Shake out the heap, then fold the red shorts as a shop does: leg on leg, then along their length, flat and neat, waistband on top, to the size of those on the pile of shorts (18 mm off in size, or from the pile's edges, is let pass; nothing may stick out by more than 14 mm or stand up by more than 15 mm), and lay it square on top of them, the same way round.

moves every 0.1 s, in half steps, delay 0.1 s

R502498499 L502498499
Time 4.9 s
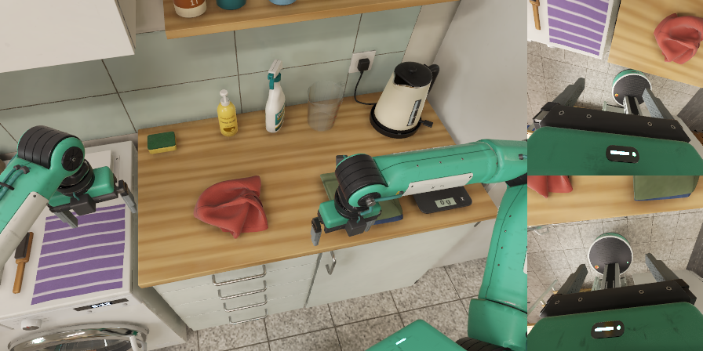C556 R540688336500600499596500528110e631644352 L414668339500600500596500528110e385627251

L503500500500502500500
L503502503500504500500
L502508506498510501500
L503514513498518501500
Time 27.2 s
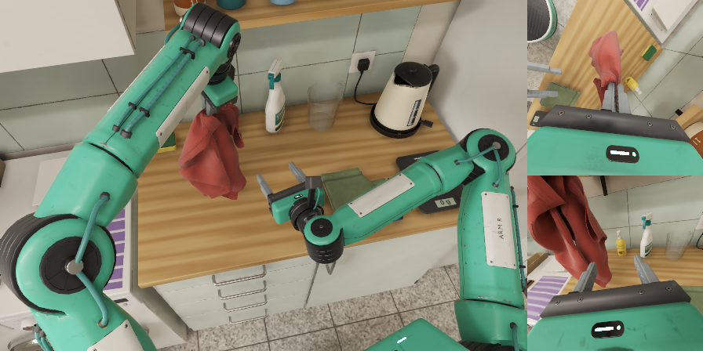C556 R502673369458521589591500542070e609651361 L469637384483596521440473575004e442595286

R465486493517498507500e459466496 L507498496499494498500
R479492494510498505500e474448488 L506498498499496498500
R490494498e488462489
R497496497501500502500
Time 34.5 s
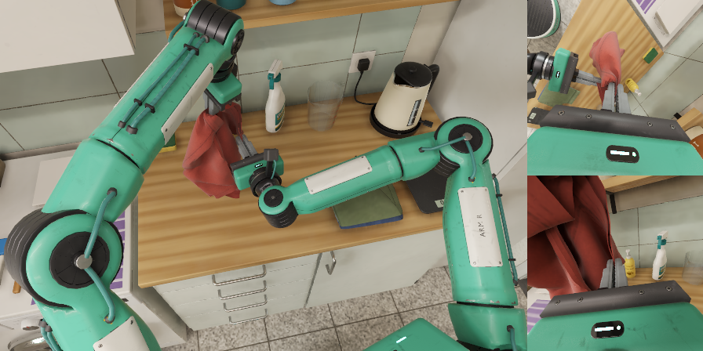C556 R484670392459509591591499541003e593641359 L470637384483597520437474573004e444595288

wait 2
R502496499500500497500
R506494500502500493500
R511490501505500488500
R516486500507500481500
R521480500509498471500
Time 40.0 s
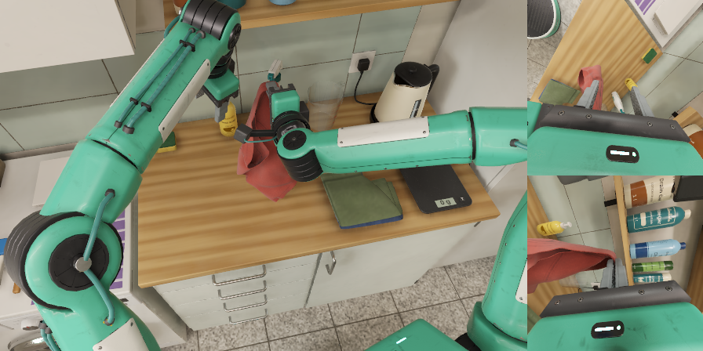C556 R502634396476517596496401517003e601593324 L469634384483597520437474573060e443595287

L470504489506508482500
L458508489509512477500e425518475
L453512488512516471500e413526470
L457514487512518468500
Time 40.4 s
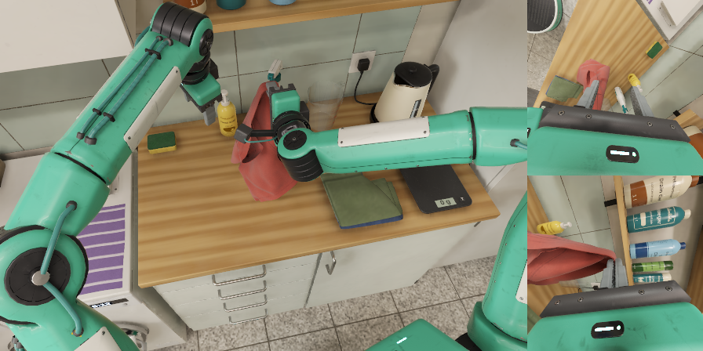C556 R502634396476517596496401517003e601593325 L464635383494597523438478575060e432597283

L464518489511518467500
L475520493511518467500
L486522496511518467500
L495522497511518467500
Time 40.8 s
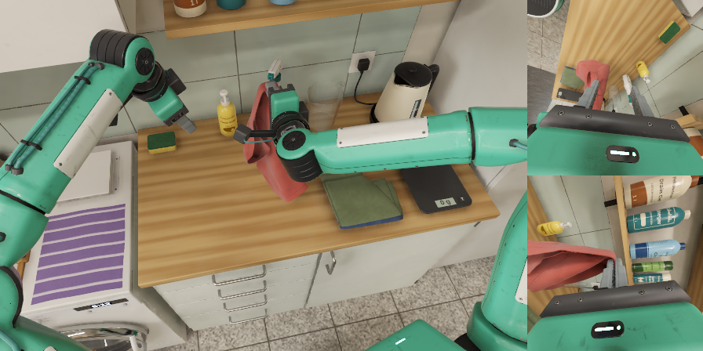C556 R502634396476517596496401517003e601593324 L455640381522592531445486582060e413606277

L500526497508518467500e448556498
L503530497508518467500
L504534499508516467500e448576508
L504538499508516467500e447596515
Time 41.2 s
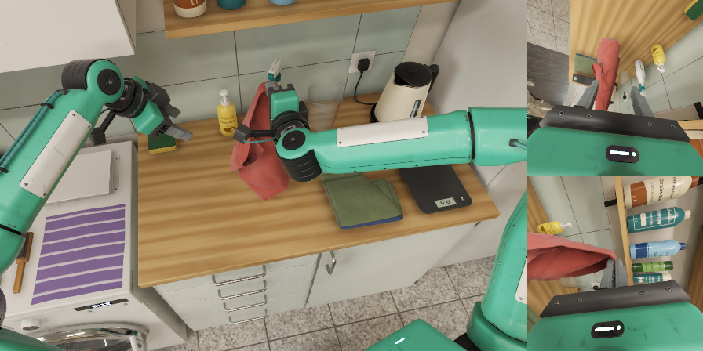C556 R502634396476517596496401517003e601593325 L454646381548582532453492588060e401618275

R502498499 L503542497508518467500e449608518
L505544496508518467500e459608520
L506544498508518467500e469602516
L506538498506514471500e479590516
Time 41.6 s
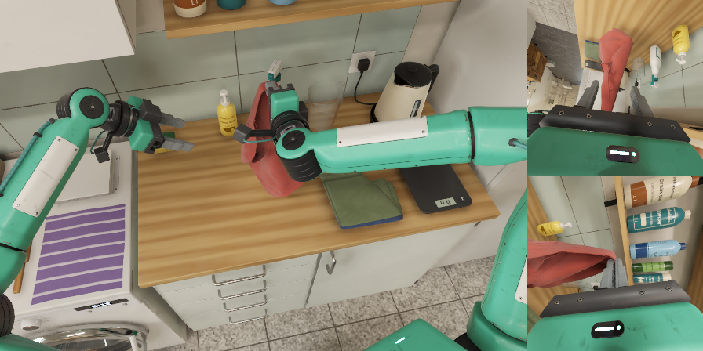C556 R502634396476517596496402517003e601592325 L455654381567568530462497592060e391638278

L506530498504512478500e486578515
L505520496502508485500e493556514
L506514498502504490500e497540508
L506506498502502496500
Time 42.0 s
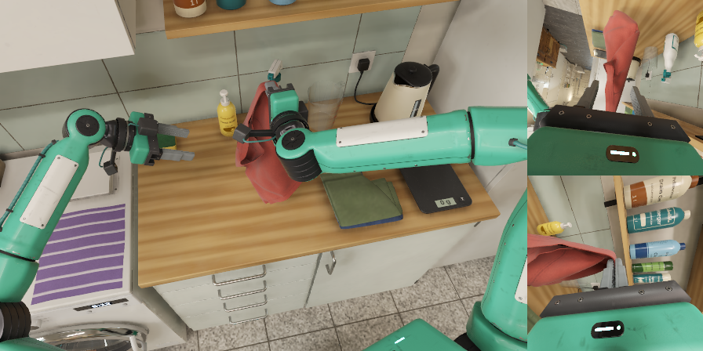C556 R502634396476517596496401517003e601592324 L455662381581553525471500596060e387654280

hold
L503496497
hold
hold
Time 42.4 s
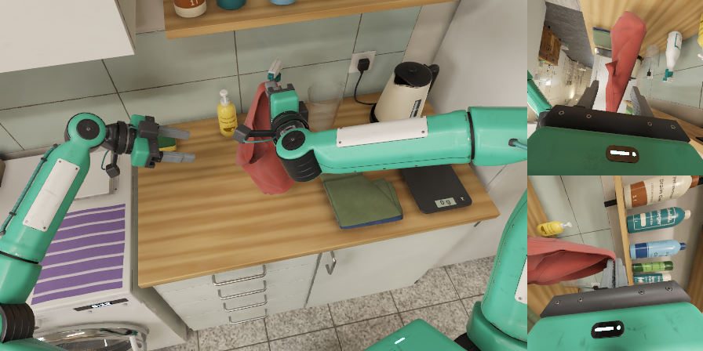C556 R502634396476517596496401517003e601593324 L455663381583550524472500596060e386656280

hold
hold
hold
L504498499
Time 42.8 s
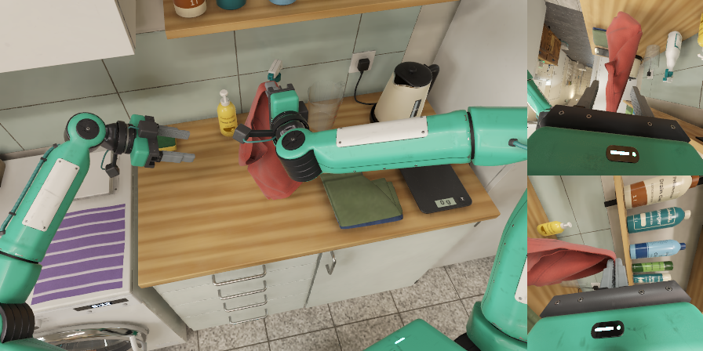C556 R502634396476517596496401517003e601593325 L455663381583550524472500596060e386656280

hold
L504498499
hold
hold
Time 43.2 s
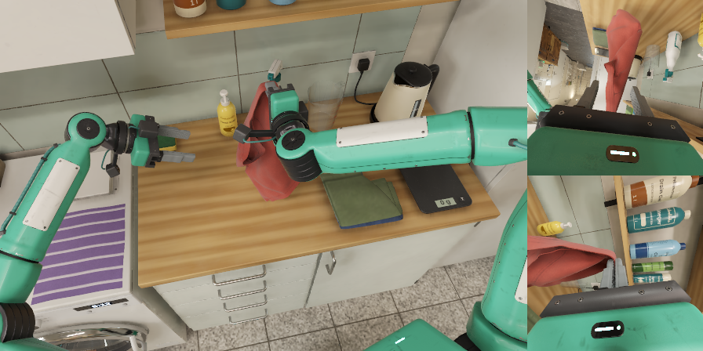C556 R502634396476517596496401517003e601593325 L455663381583550524472500596060e387656280

hold
hold
hold
hold
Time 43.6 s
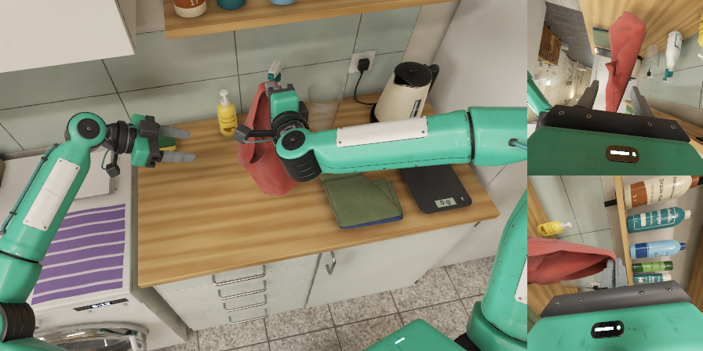C556 R502634396476517596496401517003e601593325 L455663381583550524472500596060e387656280

hold
hold
hold
hold
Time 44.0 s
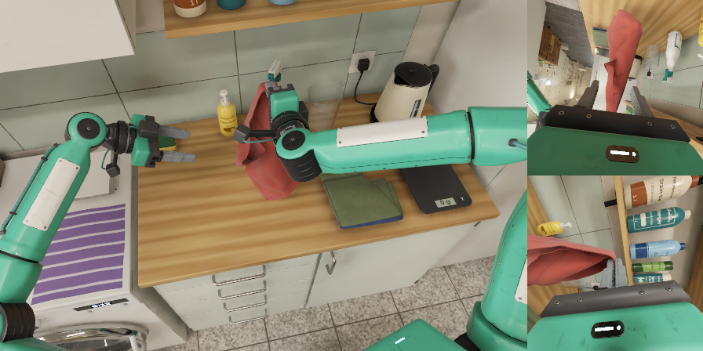C556 R502634396476517596496401517003e601593325 L455663381583550524472500596060e387656280

hold
hold
hold
hold
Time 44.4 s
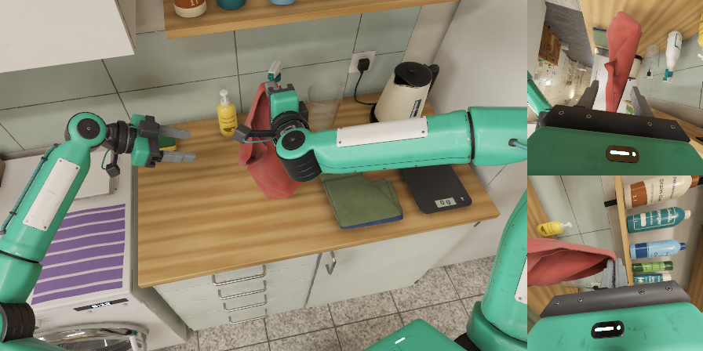C556 R502634396476517596496401517003e601593325 L455663381583550524472500596060e387656280

hold
hold
hold
hold
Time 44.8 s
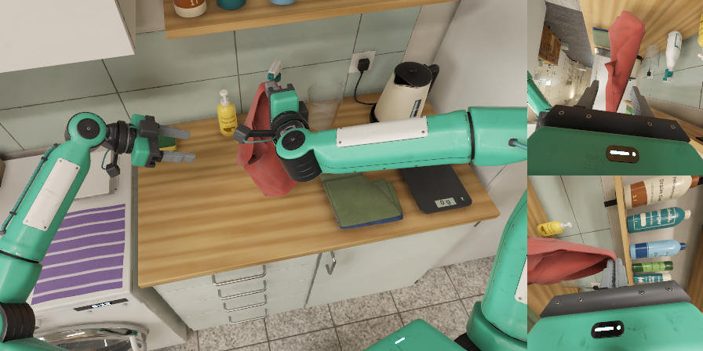C556 R502634396476517596496401517003e601593325 L455663381583550524472500596060e387656280

hold
hold
hold
hold
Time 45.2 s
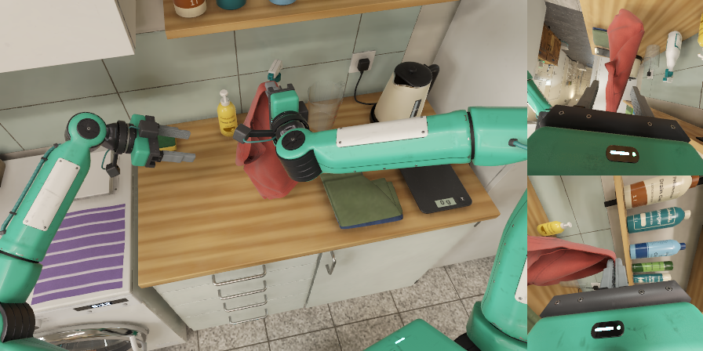C556 R502634396476517596496401517003e601593325 L455663381583550524472500596060e387656280

hold
hold
hold
hold
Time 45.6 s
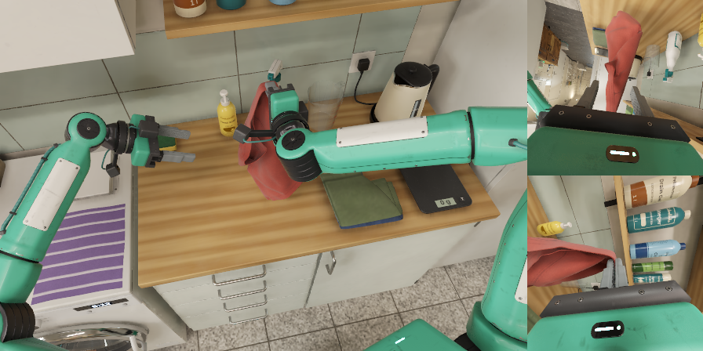C556 R502634396476517596496401517003e601593325 L455663381583550524472500596060e387656280

hold
hold
hold
hold
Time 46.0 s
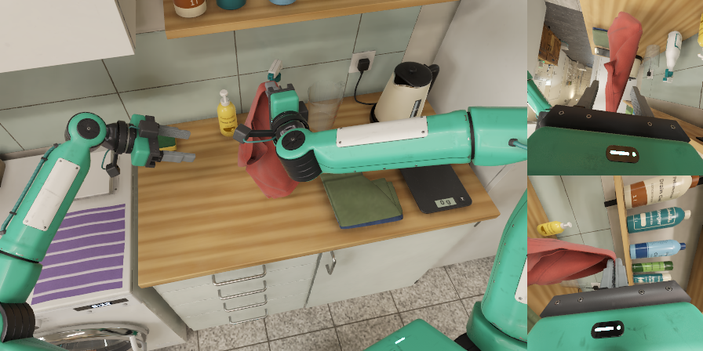C556 R502634396476517596496401517003e601593325 L455663381583550524472500596060e387656280

hold
hold
hold
hold
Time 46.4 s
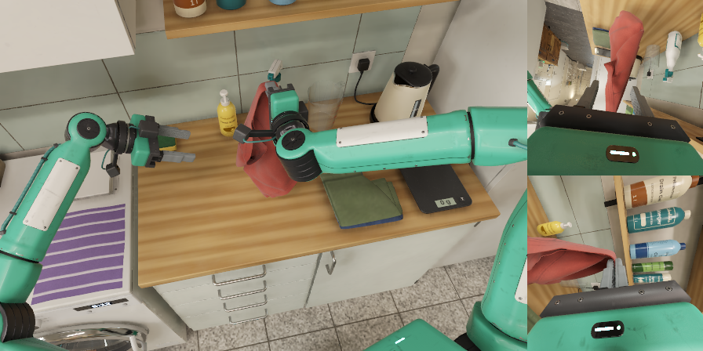C556 R502634396476517596496401517003e601593325 L455663381583550524472500596060e387656280

hold
hold
hold
hold
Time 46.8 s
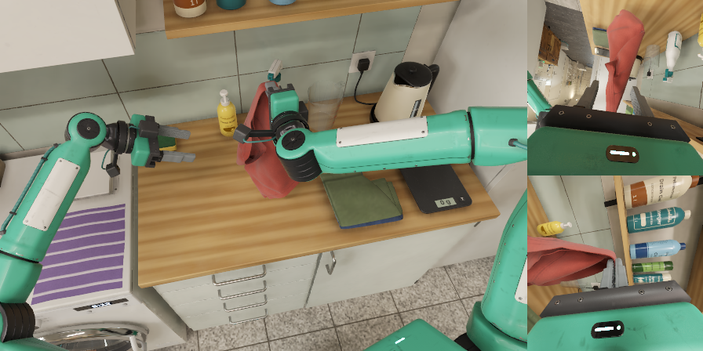C556 R502634396476517596496401517003e601593325 L455663381583550524472500596060e387656280

hold
hold
hold
hold
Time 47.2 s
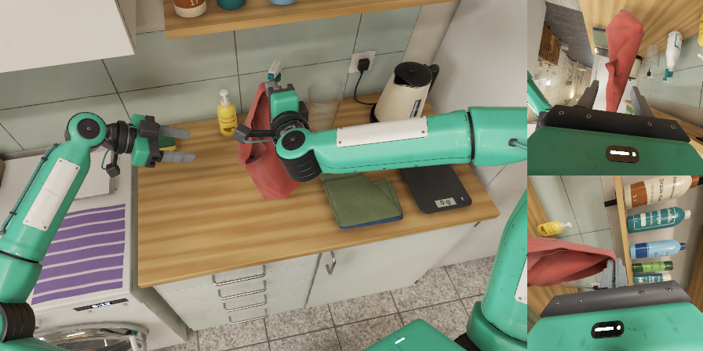C556 R502634396476517596496401517003e601593325 L455663381583550524472500596060e387656280

hold
hold
hold
hold
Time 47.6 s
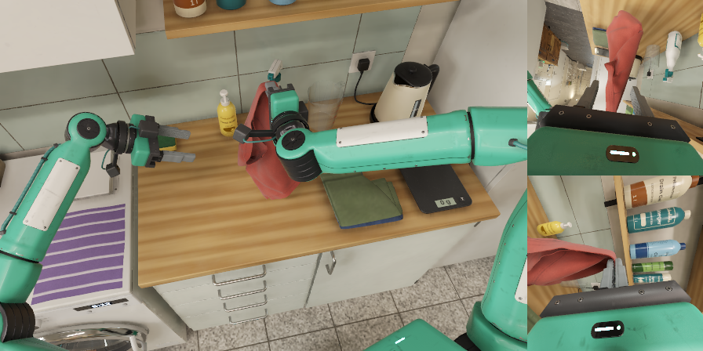C556 R502634396476517596496401517003e601593325 L455663381583550524472500596060e387656280

hold
hold
hold
hold
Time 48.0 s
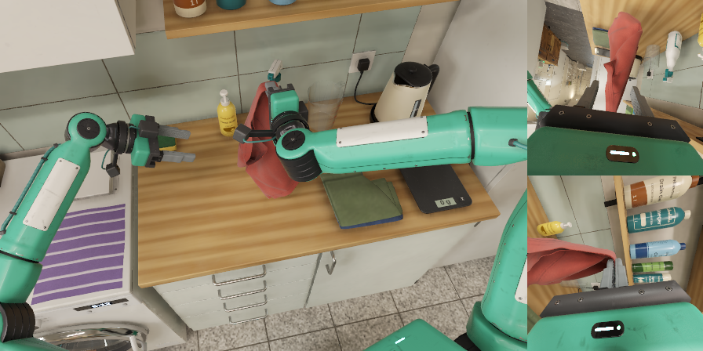C556 R502634396476517596496401517003e601593325 L455663381583550524472500596060e387656280

hold
hold
hold
hold
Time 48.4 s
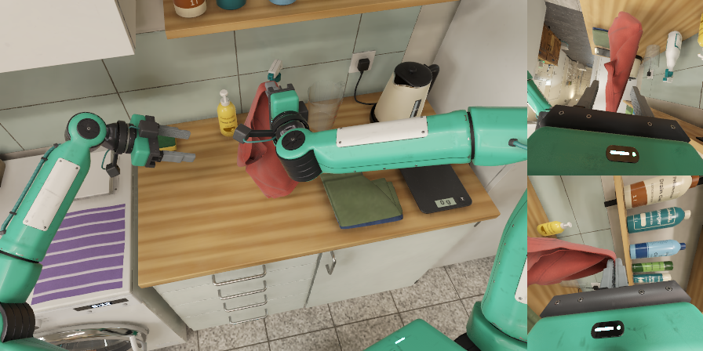C556 R502634396476517596496401517003e601593325 L455663381583550524472500596060e387656280

hold
hold
hold
hold
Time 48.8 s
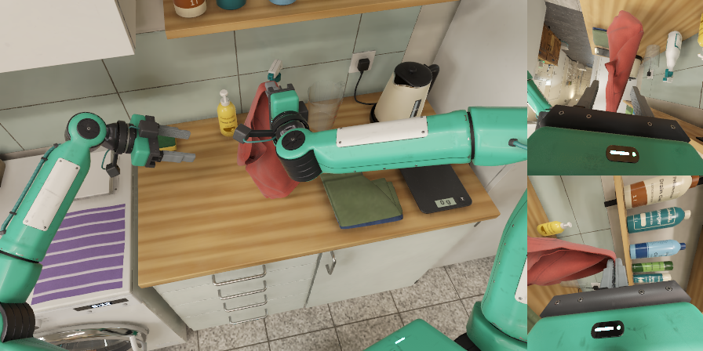C556 R502634396476517596496401517003e601593325 L455663381583550524472500596060e387656280

hold
hold
hold
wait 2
R502498499 L503500497503502503500
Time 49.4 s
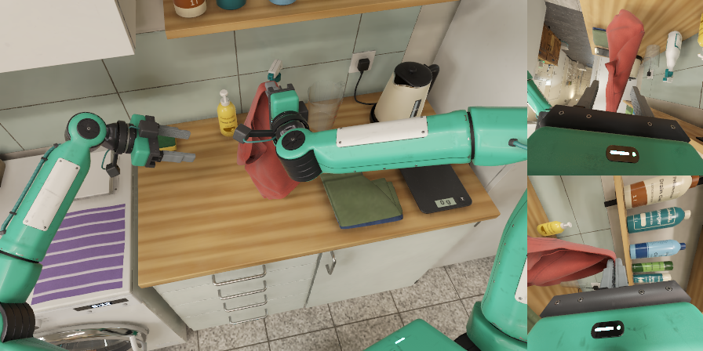C556 R502634396476517596496401517003e601593325 L455663381583550524472500596060e387656280

R500496500 L503502495504502505500
R498496501 L502504493508504509500
R495496504 L499508490513508515500
R491498505 L498512486518512521500
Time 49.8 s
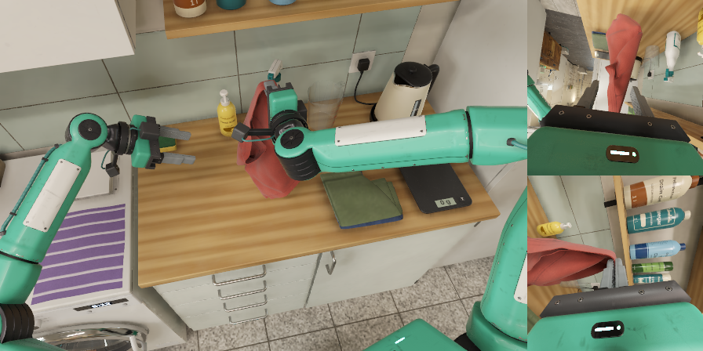C556 R501634397476517596496401517003e600593325 L455664380581553524475494597060e386656280

R490498506 L498514486521512527500
R491496508 L498516486522512528500
R491494508 L498516486522514528500
R491496508 L498516486522514528500
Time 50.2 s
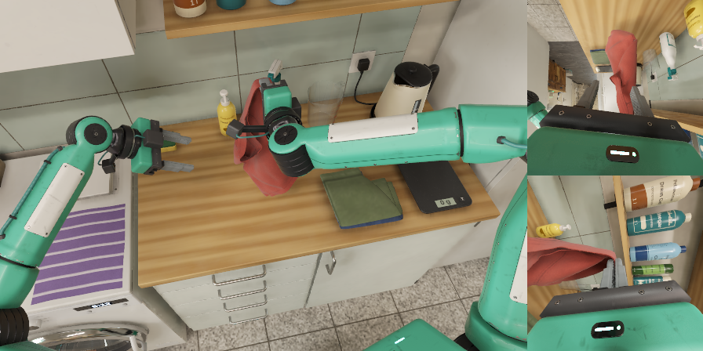C556 R498633399476517596496402517003e598593326 L454668378573564526486476596060e386655278

R489496509 L499514487524514527500
R490496506 L499514487525514529500e498488491
R490496506 L499514487523514530500e499486493
R490496506 L501512489522514528500e499488493
